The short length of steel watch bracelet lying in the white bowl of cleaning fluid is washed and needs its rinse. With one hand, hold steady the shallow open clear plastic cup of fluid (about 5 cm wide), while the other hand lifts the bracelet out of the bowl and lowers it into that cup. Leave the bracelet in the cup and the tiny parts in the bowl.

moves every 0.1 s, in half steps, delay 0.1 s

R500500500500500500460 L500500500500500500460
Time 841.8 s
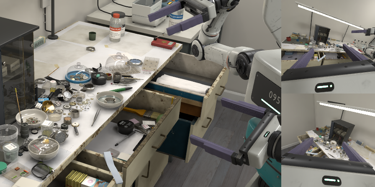C528 R522623604414534462460502592128e574664669 L551644497426510567558460571128e633703434

R492506500500502500460 L495504505498500500460
R482518500502504498460 L489510515496502501460
R463534498501506494460 L478520529494506501460
R444550498502510491473 L467530544492508502465
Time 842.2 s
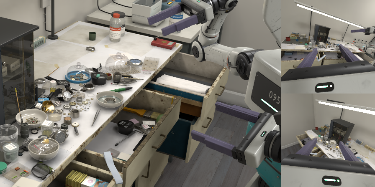C528 R518627604414536464463503593088e575666669 L549647501428512568560463571088e631703435

R430562497502514489500 L458536554489508504500
R426568498501514487500 L455542557487510505500
R423570496501514487500 L453542559486510503500
R423570496502514489500 L454542561488510503500
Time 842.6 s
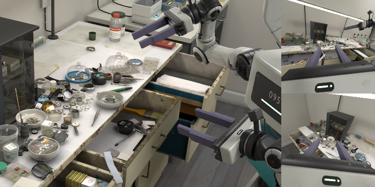C528 R502641603414544474473504596072e576666669 L539655513432516572566471569062e623704440

R424570498502516489500 L454542561486510503500
R423570496502516489500 L453542559487510505500
R423570496501514487500 L453542559487510505500
R423570496501514487500 L455544559486510503500
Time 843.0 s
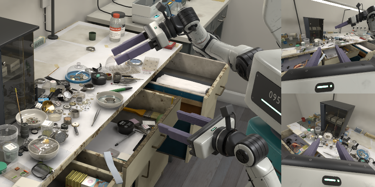C528 R485657602416552484484504599072e574658670 L529664526437522575572479566062e614704447

R423568496502514489500 L455542559488510503500e461500539
R423568496504514489500 L453542557489508504500
R424568498502516489500 L453542559487508505500
R423568496501516487500e442420459 L453542557486510503500
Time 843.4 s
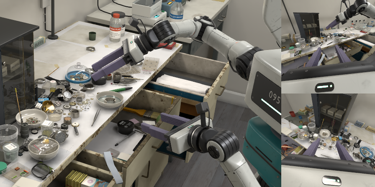C528 R469672602420560495496503600072e565640666 L518674539442528577577488562062e605703455

R423570496501514487500 L453542557486510503500
R423570494501514487500 L453542557486510503500
R425566496502514489500 L455540557488508503500
R429562493502514489500 L458540554489508504500
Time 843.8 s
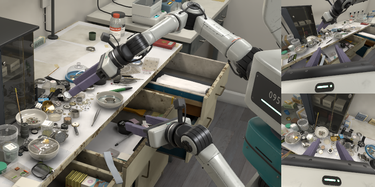C528 R452687601426567505507501600072e551627653 L508683552448534578582495557062e596700463

R443552494500510492500e449472433 L465532544491508504500
R460534494499508494500e464480448 L474522530494504501500
R477516499 L487510515496502501500
hold
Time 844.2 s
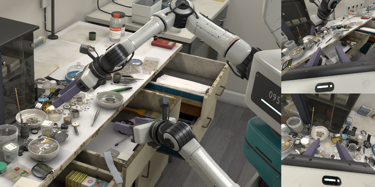C528 R443696600430571509513500599072e543623642 L502688559450537578585500553062e591697468

R498500498 L500500500
R500498498
R500498500502500500488
R500504500
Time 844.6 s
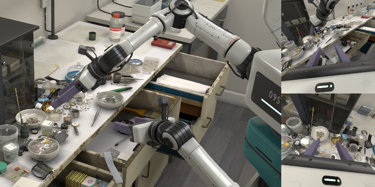C528 R443696600430571509513500599072e542623642 L502688559450538578585500553062e591697468

R498510500
R498520502500498500500
R498532502e496498493
R497538503500498500500e493496487
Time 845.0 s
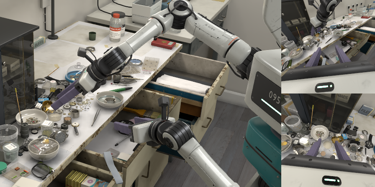C528 R443700600430571509512500599060e542624641 L502688559450538578584500553062e591697468

R492534502500498502500e491498486
R493532504500498500500e491498486
R490524502e490498484
R492516500e491500486
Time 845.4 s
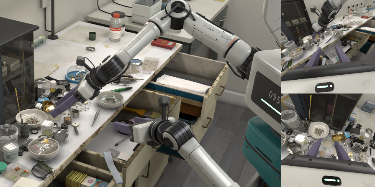C528 R441707601430571508511500599060e539623637 L502688559450538578584500553062e591697468

R494512499e494502491
R496506501e497502497
hold
hold
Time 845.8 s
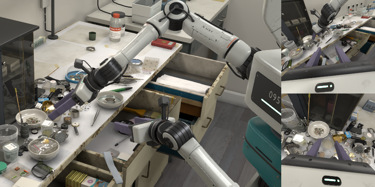C528 R440708601430571508511500599060e539624636 L502688559450538578584500553062e591697468

R500500500500500500489
hold
hold
hold
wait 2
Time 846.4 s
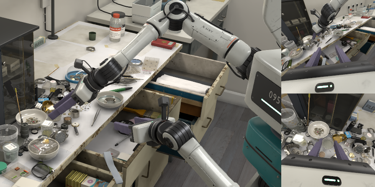C528 R440708601430571508511500599052e539624636 L502688559450538578584500553062e591697468

hold
hold
hold
hold
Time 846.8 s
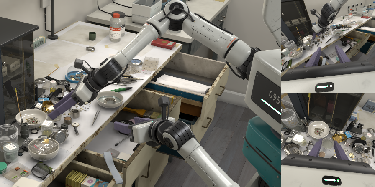C528 R440708601430571508511500599052e539624636 L502688559450538578585500553062e591697468

hold
hold
hold
hold
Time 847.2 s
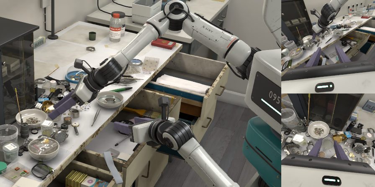C528 R440708601430571508511500599052e539624636 L502688559450538578585500553062e591697468

hold
hold
hold
hold
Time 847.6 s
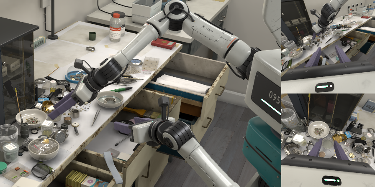C528 R440708601430571508511500599052e539624636 L502688559450538578585500553062e591697468

hold
hold
hold
hold
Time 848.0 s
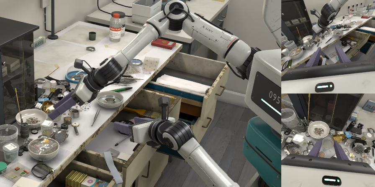C528 R440708601430571508511500599052e539624636 L502688559450538578585500553062e591697468

hold
hold
hold
hold
